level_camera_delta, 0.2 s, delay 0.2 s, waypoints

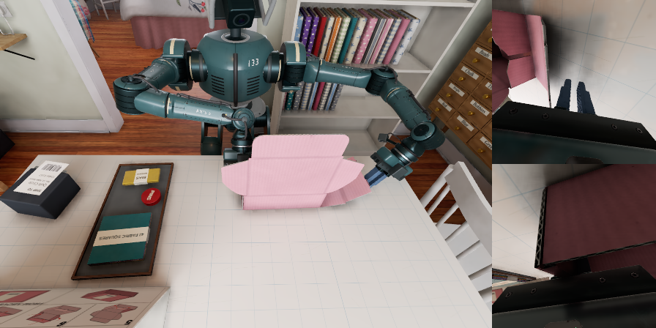R 7 557 410, 2 83 -55, 100 -1 3, 10. L 393 555 432, -54 82 -18, 84 54 -6, 13. Base. Camera 584, 2 74 68, 100 -3 0

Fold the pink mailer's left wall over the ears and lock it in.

R500506501498500501499 L501500499500500500499 B500501500
